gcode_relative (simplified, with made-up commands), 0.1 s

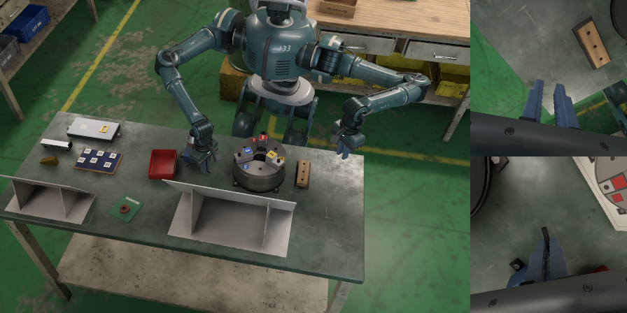R 515 -75 52, 1 0 -100, 98 -20 1, 6. L 349 388 203, 0 1 -100, -52 -85 0, 16. Base. Camera 1415 486 1326, -59 -29 -75, -44 90 1

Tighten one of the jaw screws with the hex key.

T1 G91 G1 X0.3 Y-0.4 Z25.6 A0.0 B0.0 C0.0 S0.0
T2 G91 G1 X1.0 Y-8.3 Z1.3 A-2.6 B1.6 C2.0 S30.4
